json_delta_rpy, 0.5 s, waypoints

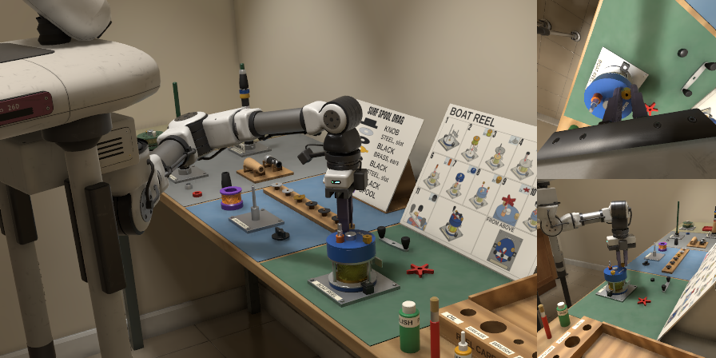R 662 -141 119, -1 1 -100, 87 50 0, 16. Camera -443 -1269 744, 60 74 -31, 76 -65 -8

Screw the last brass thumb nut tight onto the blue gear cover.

{"arm": {"position": {"x": 0.1, "y": 0.2, "z": -1.0}, "rotation": {"roll": 0.0, "pitch": 0.0, "yaw": -0.3}, "grip": 0.28}}
